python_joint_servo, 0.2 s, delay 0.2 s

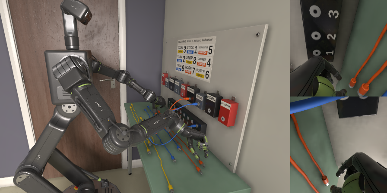R joints 34 34 -45 86 -12 -77 26, 576 -364 42, 6 -71 -70, 100 0 9, 11, tips 15 28 124, 15 66 125, 7 43 74, -10 40 66, -21 39 60. L joints 65 28 -95 83 11 -89 56, 581 250 44, 8 71 -70, -100 2 -10, 12, tips 15 -28 124, 16 -65 126, 6 -43 74, -10 -40 66, -21 -39 59. Torso joints 447. Base. Camera 176 -890 497, 23 93 -29, 97 -24 2
right.servo_j([0.600, 0.594, -0.791, 1.504, -0.207, -1.352, 0.452])
right.gripper.move(0.011)
right.move_thumb(0.015, 0.028, 0.124)
right.move_index(0.015, 0.066, 0.125)
right.move_middle(0.007, 0.043, 0.074)
right.move_ring(-0.010, 0.040, 0.066)
right.move_little(-0.021, 0.039, 0.060)
left.servo_j([1.136, 0.496, -1.654, 1.456, 0.184, -1.546, 0.973])
left.gripper.move(0.012)
left.move_thumb(0.015, -0.028, 0.124)
left.move_index(0.016, -0.065, 0.126)
left.move_middle(0.006, -0.043, 0.074)
left.move_ring(-0.010, -0.040, 0.066)
left.move_little(-0.021, -0.039, 0.059)
torso.move(0.447)
base.move(0.000, 0.000, 0.000)

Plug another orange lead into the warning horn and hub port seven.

right.move_thumb(0.015, 0.029, 0.124)
right.move_index(0.016, 0.066, 0.126)
right.move_middle(0.006, 0.043, 0.074)
right.move_ring(-0.010, 0.040, 0.065)
left.servo_j([1.137, 0.492, -1.653, 1.448, 0.184, -1.542, 0.972])
left.gripper.move(0.011)
left.move_thumb(0.016, -0.027, 0.124)
